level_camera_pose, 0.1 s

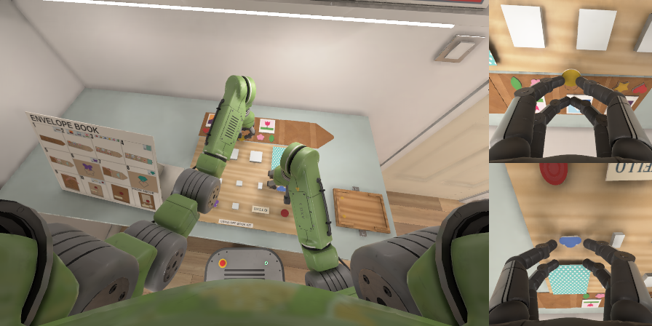R 140 648 285, 2 98 20, -99 0 13, 39, tips 18 -28 147, 18 28 147, -18 28 147, -18 -28 147. L -9 624 504, 2 98 18, -99 -1 12, 15, tips 18 15 147, 18 -17 146, -18 -6 145, -18 6 145. Base. Head 0 60. Camera 688, 0 87 50, 100 0 0
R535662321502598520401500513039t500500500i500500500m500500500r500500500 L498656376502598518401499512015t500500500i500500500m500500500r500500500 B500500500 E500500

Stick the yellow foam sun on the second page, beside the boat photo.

L498658386502598520401500512001t500493497i500510496m500508496r500492496
